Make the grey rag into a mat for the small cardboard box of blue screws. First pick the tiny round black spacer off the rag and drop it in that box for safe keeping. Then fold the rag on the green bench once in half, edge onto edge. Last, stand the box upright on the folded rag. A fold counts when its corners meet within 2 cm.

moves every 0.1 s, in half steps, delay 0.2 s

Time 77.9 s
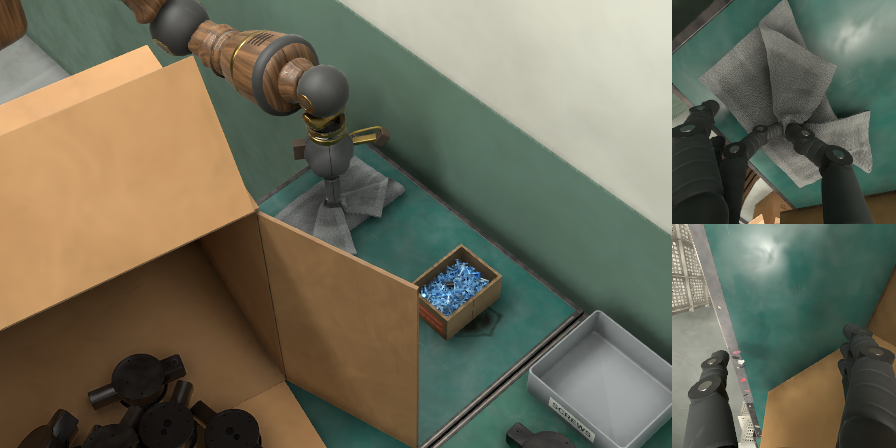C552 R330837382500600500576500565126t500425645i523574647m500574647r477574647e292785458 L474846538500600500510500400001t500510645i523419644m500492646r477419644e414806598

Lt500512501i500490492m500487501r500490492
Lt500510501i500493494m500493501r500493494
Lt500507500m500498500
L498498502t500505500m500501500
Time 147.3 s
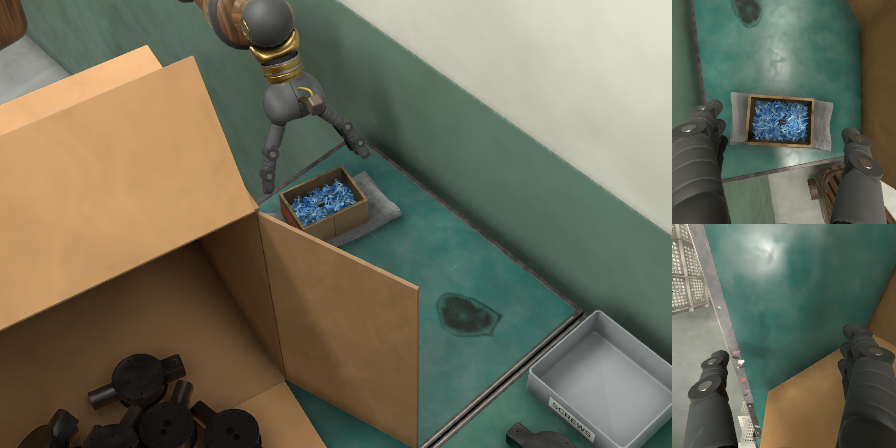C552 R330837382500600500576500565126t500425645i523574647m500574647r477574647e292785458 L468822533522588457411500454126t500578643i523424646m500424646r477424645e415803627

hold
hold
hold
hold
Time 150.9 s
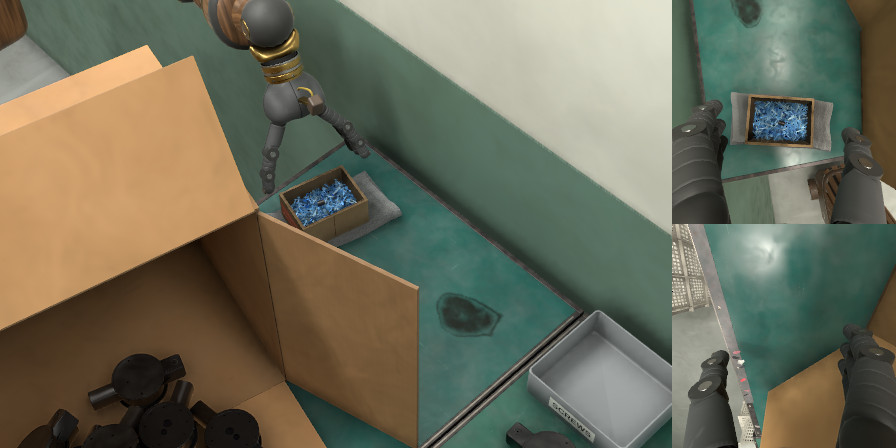C552 R330837382500600500576500565126t500425645i523574647m500574647r477574647e292785458 L468822533522588457411500454126t500578643i523424646m500424646r477424645e415803627

hold
hold
hold
hold
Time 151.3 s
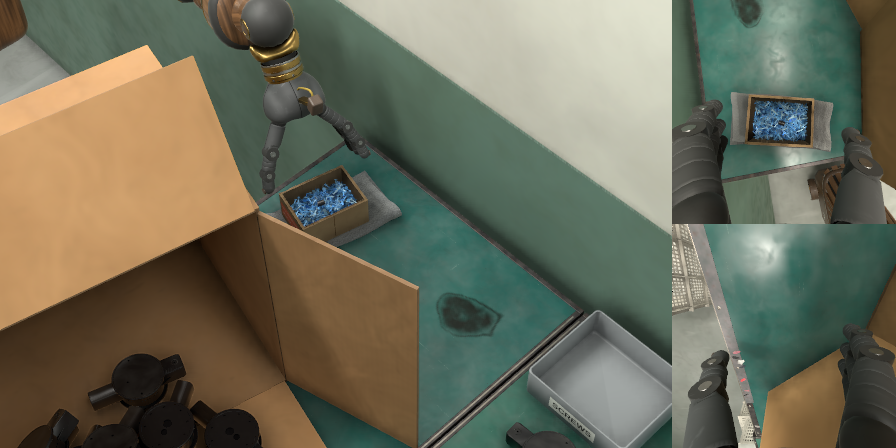C552 R330837382500600500576500565126t500425645i523574647m500574647r477574647e292785458 L468822533522588457411500454126t500578643i523424646m500424646r477424645e415803627

hold
hold
hold
hold
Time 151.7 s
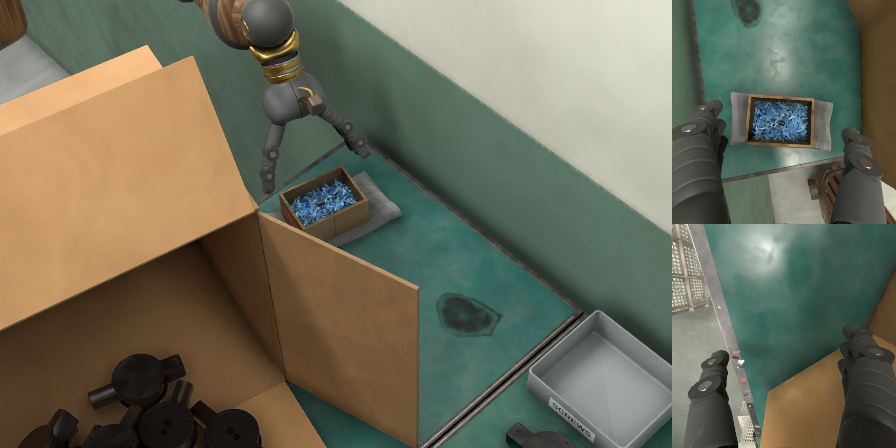C552 R330837382500600500576500565126t500425645i523574647m500574647r477574647e292785458 L468822533522588457411500454126t500578643i523424646m500424646r477424645e415803627

hold
hold
hold
hold
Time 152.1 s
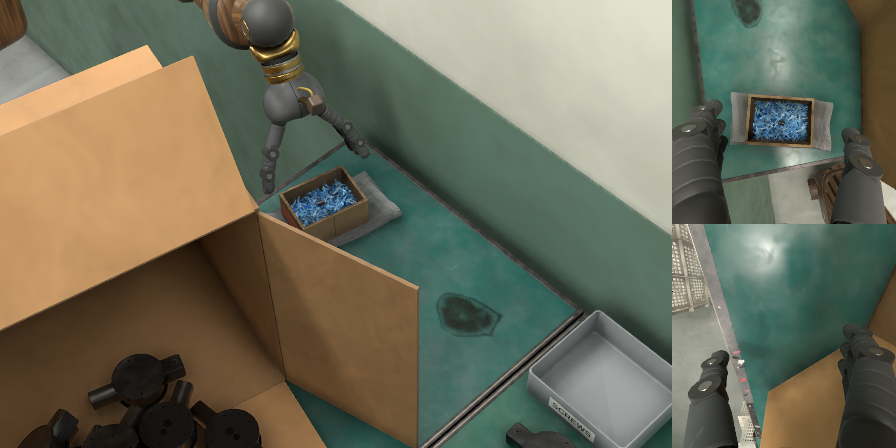C552 R330837382500600500576500565126t500425645i523574647m500574647r477574647e292785458 L468822533522588457411500454126t500578643i523424646m500424646r477424645e415803627

hold
hold
hold
hold
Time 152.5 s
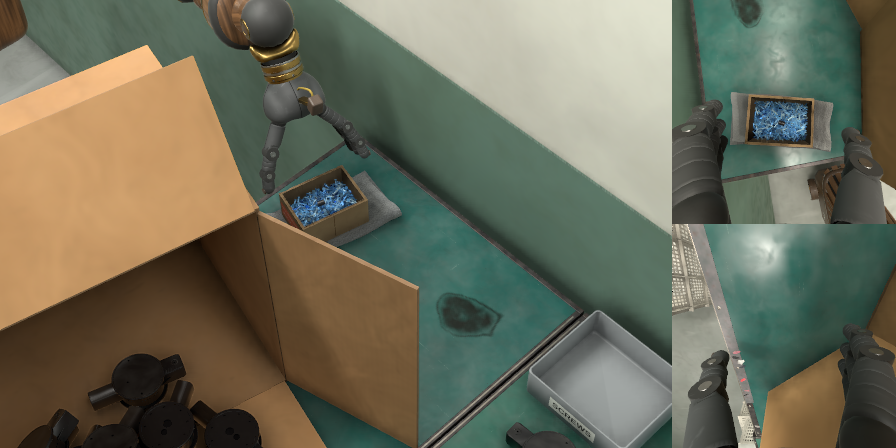C552 R330837382500600500576500565126t500425645i523574647m500574647r477574647e292785458 L468822533522588457411500454126t500578643i523424646m500424646r477424645e415803627

hold
hold
hold
hold
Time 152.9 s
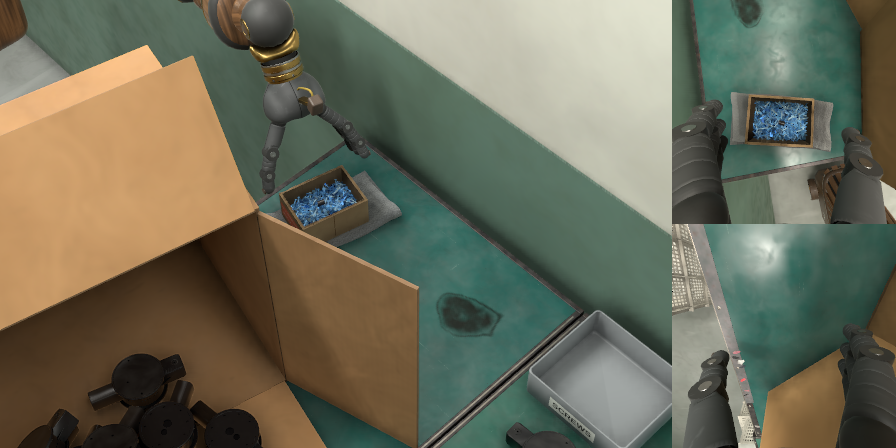C552 R330837382500600500576500565126t500425645i523574647m500574647r477574647e292785458 L468822533522588457411500454126t500578643i523424646m500424646r477424645e415803627

hold
hold
hold
hold
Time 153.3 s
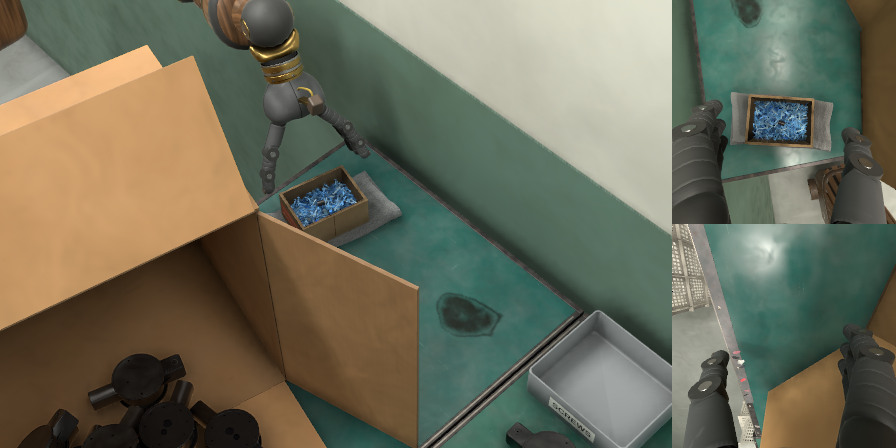C552 R330837382500600500576500565126t500425645i523574647m500574647r477574647e292785458 L468822533522588457411500454126t500578643i523424646m500424646r477424645e415803627

hold
hold
hold
hold
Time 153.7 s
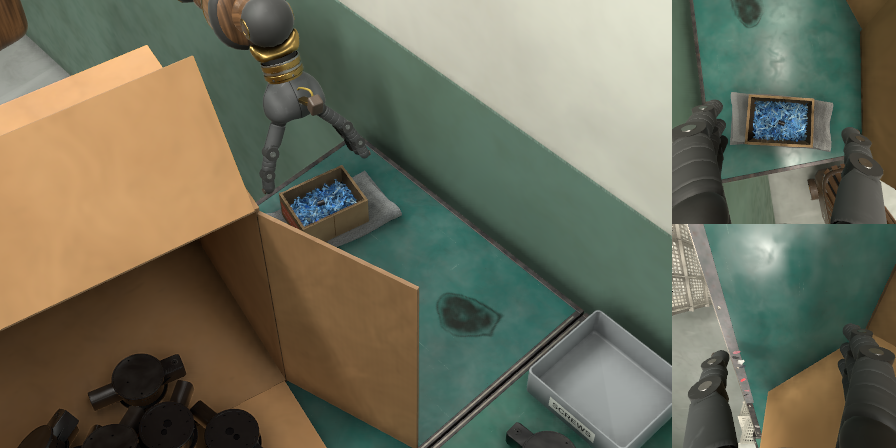C552 R330837382500600500576500565126t500425645i523574647m500574647r477574647e292785458 L468822533522588457411500454126t500578643i523424646m500424646r477424645e415803627

hold
hold
hold
hold
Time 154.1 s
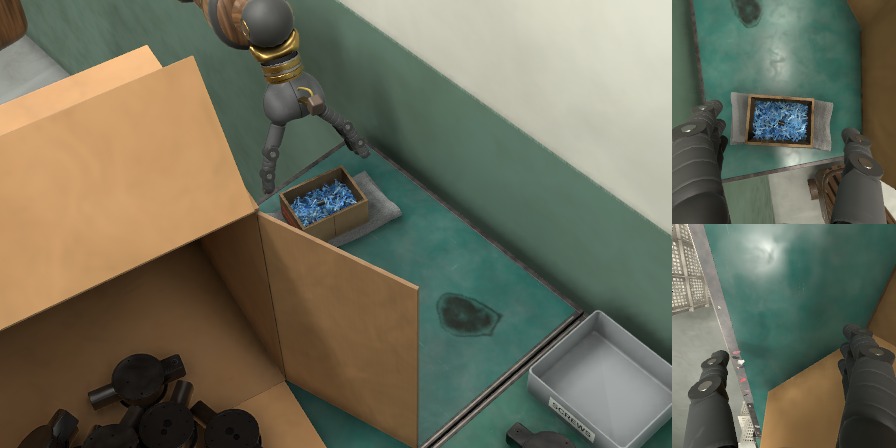C552 R330837382500600500576500565126t500425645i523574647m500574647r477574647e292785458 L468822533522588457411500454126t500578643i523424646m500424646r477424645e415803627

hold
hold
hold
hold
